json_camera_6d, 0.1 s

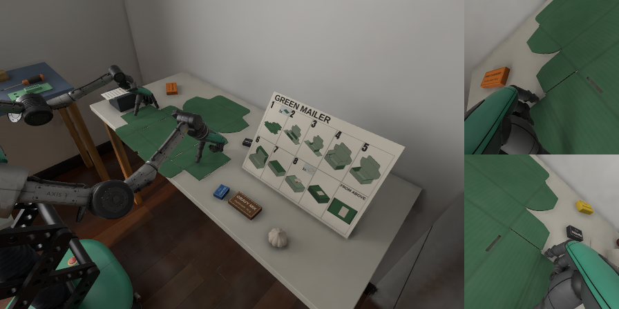R -89 -1 999, -8 79 60, 70 -38 60, 72, tips 15 -12 123, 16 107 123, 6 43 75, -10 40 67, -22 39 60. L -416 -217 1239, -9 79 60, -69 39 -61, 73, tips 15 12 123, 16 -107 123, 6 -43 75, -10 -40 66, -21 -39 60. Base. Camera 1477, 1 -75 -66
{"right": {"position": [-0.089, -0.001, 0.999], "rotation": [-0.705, -0.475, 0.527, 0.704, -0.382, 0.598], "gripper": 0.072, "thumb": [0.015, -0.012, 0.123], "index": [0.016, 0.107, 0.123], "middle": [0.006, 0.043, 0.075], "ring": [-0.010, 0.040, 0.067], "little": [-0.022, 0.039, 0.060]}, "left": {"position": [-0.416, -0.217, 1.239], "rotation": [0.714, 0.473, -0.516, -0.694, 0.386, -0.607], "gripper": 0.073, "thumb": [0.015, 0.012, 0.123], "index": [0.016, -0.107, 0.123], "middle": [0.006, -0.043, 0.075], "ring": [-0.010, -0.040, 0.066], "little": [-0.021, -0.039, 0.060]}, "base": [0.000, 0.000, 0.000]}

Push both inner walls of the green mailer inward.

{"right": {"position": [-0.121, 0.020, 0.975], "rotation": [-0.705, -0.476, 0.525, 0.703, -0.371, 0.607], "gripper": 0.071, "thumb": [0.015, -0.012, 0.123], "index": [0.015, 0.103, 0.125], "middle": [0.006, 0.043, 0.075], "ring": [-0.011, 0.040, 0.067], "little": [-0.021, 0.039, 0.060]}, "left": {"position": [-0.447, -0.196, 1.216], "rotation": [0.713, 0.472, -0.518, -0.694, 0.373, -0.616], "gripper": 0.071, "thumb": [0.015, 0.012, 0.123], "index": [0.016, -0.102, 0.125], "middle": [0.006, -0.043, 0.075], "ring": [-0.011, -0.040, 0.067], "little": [-0.021, -0.039, 0.061]}, "base": [0.000, 0.000, 0.000]}
